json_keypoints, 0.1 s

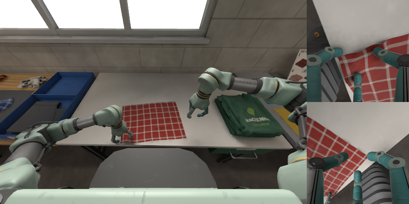R 442 -231 977, 0 0 -100, -98 -18 0, 44, tips 0 -30 146, 26 15 147, -26 15 146. L 369 191 835, 0 0 -100, 94 34 -1, 70, tips 0 43 146, 36 -21 146, -38 -22 147. Base. Head 0 49. Camera 104 0 1466, 66 0 -75, 0 -100 0
{"right": {"points": [442.8, -231.4, 1096.7, 474.0, -225.7, 976.6, 410.8, -237.1, 976.8], "thumb": [0.0, -30.4, 146.5], "index": [26.3, 14.6, 146.5], "middle": [-26.0, 14.8, 146.5]}, "left": {"points": [369.5, 190.9, 955.2, 411.2, 206.0, 835.0, 326.8, 175.3, 835.5], "thumb": [0.0, 43.1, 146.3], "index": [36.2, -21.1, 146.4], "middle": [-37.7, -22.2, 146.7]}, "base": [0.0, 0.0, 0.000], "head": [0.000, 0.850]}

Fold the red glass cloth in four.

{"right": {"points": [435.5, -225.2, 1095.9, 467.7, -221.6, 976.0, 403.5, -228.8, 975.9], "thumb": [0.0, -31.0, 146.6], "index": [26.6, 14.8, 146.6], "middle": [-26.3, 14.9, 146.6]}, "left": {"points": [369.6, 191.1, 960.5, 410.2, 206.5, 840.4, 327.9, 176.6, 840.7], "thumb": [0.0, 41.8, 146.3], "index": [36.4, -21.2, 146.8], "middle": [-36.9, -21.7, 146.8]}, "base": [0.0, 0.1, 0.000]}
